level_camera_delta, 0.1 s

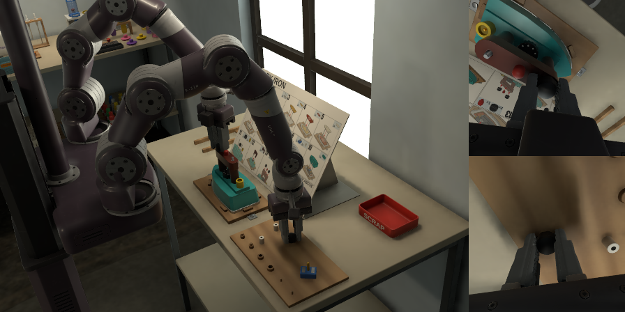R 60 821 987, 0 100 0, -97 0 -22, 23. L -109 689 1243, 0 100 0, -76 0 65, 25. Base. Camera 1664, -5 51 86, 100 10 0

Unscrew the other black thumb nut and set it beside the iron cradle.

R500501500500500500521 L500500500500500500475 B500500500
